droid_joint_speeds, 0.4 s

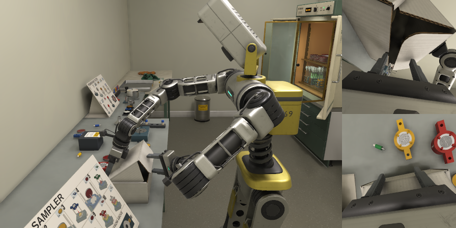R joints 83 11 -110 66 68 -55 -113, 599 -54 96, 43 0 -90, 1 -100 0, 80. L joints 56 28 -112 112 -40 -60 24, 412 -44 128, 79 -58 -22, 27 1 96, 60. Torso joints 482. Base. Camera 309 1047 687, 2 -95 -30, -100 -2 -1

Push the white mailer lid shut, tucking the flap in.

[0.01, 0.06, -0.08, 0.21, -0.36, 0.08, 0.36, 0.28, 0.05, 0.01, 0.05, 0.00, 0.33, 0.14, 0.00, 0.46, 0.000, 0.000, 0.000, 0.000]
